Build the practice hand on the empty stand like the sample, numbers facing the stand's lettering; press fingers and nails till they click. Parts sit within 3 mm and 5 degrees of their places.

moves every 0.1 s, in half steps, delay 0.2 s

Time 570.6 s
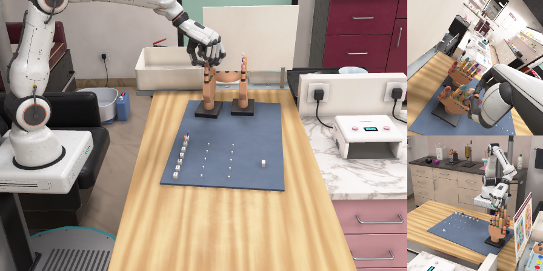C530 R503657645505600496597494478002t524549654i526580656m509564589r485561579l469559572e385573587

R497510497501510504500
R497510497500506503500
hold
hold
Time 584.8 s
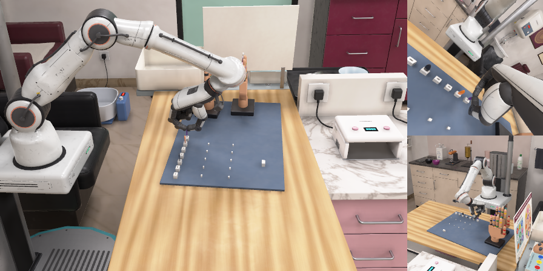C530 R482694593494597524402489518000t525555654i527574657m509562591r486558581l469558574e424595572

R499490499
R499496499m500501500r500502499
hold
hold
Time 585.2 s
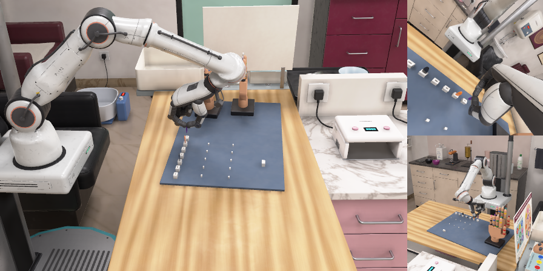C530 R482692593494597524402489518000t525555654i527574657m509563589r486560580l469559572e423594572

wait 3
R496490498500494500500
R496482498500488500500
R495480497499482499500
R493480495500476500500
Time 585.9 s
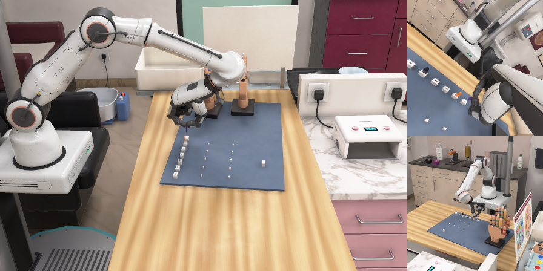C530 R482690593493597524402489515000t525555654i527574657m510564589r486561579l469559572e423594572

R490478495500468500500
R487480498500460500500
R485480498500452500500
R485480498499446501500
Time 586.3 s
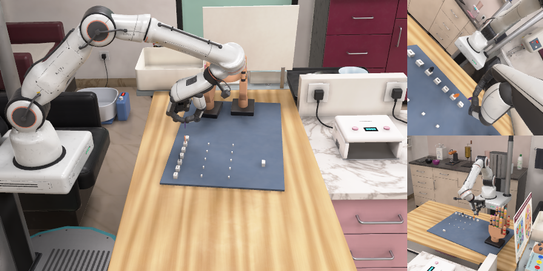C530 R480686593489597522401490494000t525555654i527574657m510564589r486561579l469559572e422593574

R487478501499440501500
R488476505497438500500
R488474508497432500500
R488470511499426501500
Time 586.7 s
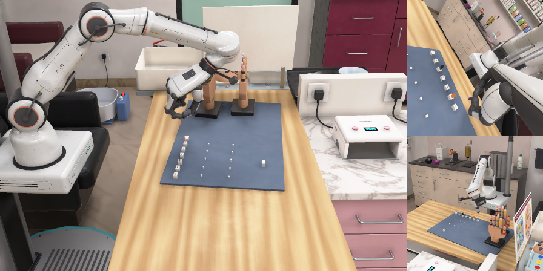C530 R477681592481597516412490454000t525555654i527574657m510564589r486561579l469559572e420592580

R492468515499424501500
R492464518497426500500
R496460520497428500500
R502456523499432499500
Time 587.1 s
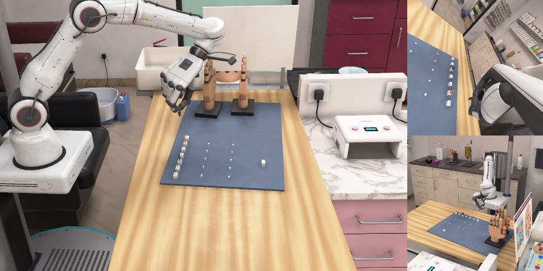C530 R476675595475597504448490415000t525555654i527574657m510564589r486561579l469559572e412587587

R505452530499434499500
R507450534499436499500
R508448539500438500500
R512448540500440500500
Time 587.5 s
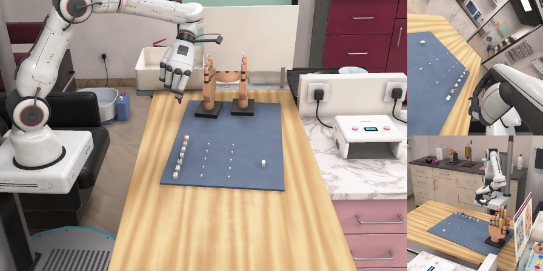C530 R477665600476597490498490401000t525555654i527574657m510564589r486561579l469559572e401581590

R513448545501444499500
R514450549501448499500
R518450553500450497500
R522450558501452499500
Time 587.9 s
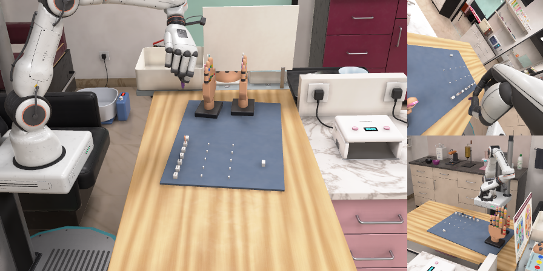C530 R480654610482597481541490409000t525555654i527574657m510564589r486561579l469559572e391576590

R525452561503454497500
R527458559503456497500
R527470557501460499500
R527482554501464499500
